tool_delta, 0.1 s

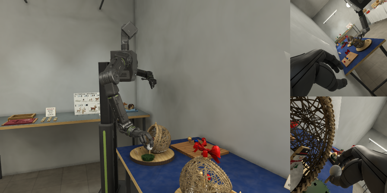R 16 376 1055, 43 81 -39, 59 -58 -56, 23, tips 13 21 104, 20 56 105, 5 56 105, -9 35 47, -18 35 43. L 67 107 1967, 10 91 -41, -23 42 88, 22, tips 12 -22 104, 20 -56 106, 5 -57 105, -8 -34 56, -18 -33 50. Base. Camera 473, 0 10 100, 100 2 0

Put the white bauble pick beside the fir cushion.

R514493506500500500485t501513497i499494499m500494498r500499501l500500500 L500500500500500500501t500500500i500499500m500500500r500500499l500500500 B500500500
